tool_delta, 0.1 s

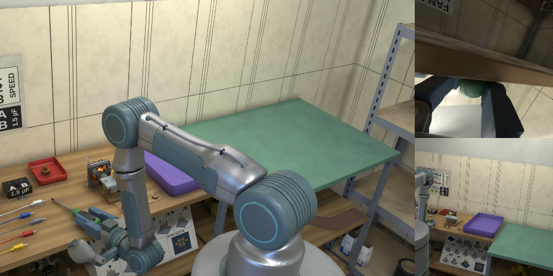R -258 910 1081, -82 6 57, -58 0 -82, 32. Camera 930, 6 48 87, 99 -12 0

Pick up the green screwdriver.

R480498500500504496469
